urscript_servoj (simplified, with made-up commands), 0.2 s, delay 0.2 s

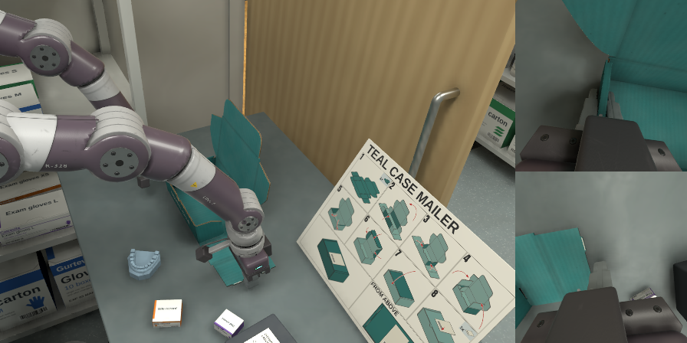R joints 9 61 29 51 2 32 -10, 568 -268 19, 11 0 -99, -1 -100 0, 0. L joints -14 46 57 54 34 -20 -22, 594 101 27, 66 4 -75, 2 -100 -3, 16. Torso joints 825. Base. Camera 266 -808 846, 38 67 -64, 89 -46 4
right: servoj([0.1596, 1.0644, 0.5114, 0.8952, 0.0293, 0.5636, -0.1693])
right: rq_move(255)
left: servoj([-0.2416, 0.8113, 0.9870, 0.9391, 0.5997, -0.3546, -0.3921])
left: rq_move(212)
set_torso([0.825])
set_base([0.000, 0.000, 0.0000])

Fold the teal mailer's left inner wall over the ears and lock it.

right: servoj([0.1598, 1.0550, 0.5148, 0.9023, 0.0295, 0.5618, -0.1696])
left: servoj([-0.2439, 0.8033, 0.9919, 0.9447, 0.5968, -0.3609, -0.3873])
left: rq_move(217)
set_torso([0.824])
set_base([0.000, 0.000, -0.0001])
